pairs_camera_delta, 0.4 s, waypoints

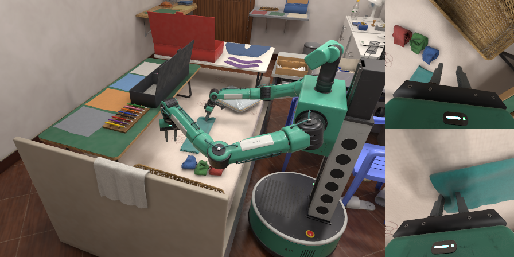R 108 -76 2093, -23 81 54, -29 47 -84, 31. L -117 57 1477, -1 82 57, -99 8 -13, 35. Base. Camera 1150, 0 -82 -57

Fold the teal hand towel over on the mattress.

R: position x=+0 y=+5 z=-1 rotation rx=+0.3 ry=+0.2 rz=-0.3 grip=-5 | L: position x=+0 y=+0 z=+0
